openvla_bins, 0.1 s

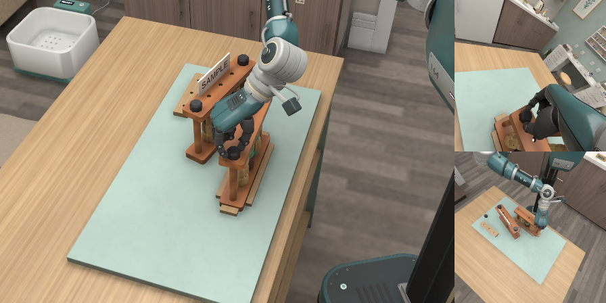R 10 -4 1215, 0 69 72, -96 21 -20, 12, tips 10 27 125, 19 63 126, 7 45 69, -10 42 61, -22 41 56. Base. Camera 1064, 0 -69 -72

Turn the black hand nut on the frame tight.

128 128 128 128 128 128 0 127 124 129 126 133 129 128 128 128 128 128 128 128 128 128 128 128 128
